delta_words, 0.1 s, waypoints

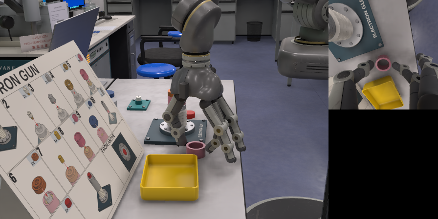R 63 391 855, 0 100 0, 86 0 -50, 49, tips 0 -38 176, 30 96 176, 0 35 178, -30 97 176. Camera 427, -1 34 94, 100 2 0

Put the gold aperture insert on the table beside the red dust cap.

R left 6 up 67 away 22 tipaway 0 open 5t500497500i500526483m500502500r500526482
